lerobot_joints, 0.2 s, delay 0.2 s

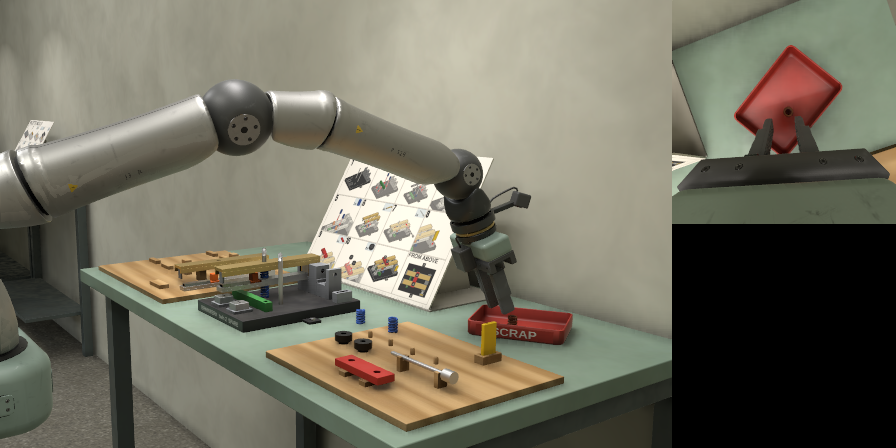R joints 23 65 20 48 -23 49 10, 800 -205 50, 35 -9 -93, -26 -97 0, 31. Torso joints 487. Base. Camera -118 -1070 373, 56 81 -16, 82 -57 0
{"j1.pos": 22.8, "j2.pos": 64.6, "j3.pos": 19.8, "j4.pos": 47.8, "j5.pos": -22.8, "j6.pos": 49.1, "j7.pos": 9.7, "grip.pos": 28, "t1.pos": 486.6, "forward.pos": 0.0, "left.pos": 0.0, "turn_left.pos": 0.0}

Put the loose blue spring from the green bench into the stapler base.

{"j1.pos": 23.2, "j2.pos": 55.5, "j3.pos": 23.3, "j4.pos": 63.5, "j5.pos": -23.8, "j6.pos": 51.7, "j7.pos": 10.7, "grip.pos": 28, "t1.pos": 486.2, "forward.pos": 0.0, "left.pos": 0.1, "turn_left.pos": 0.0}
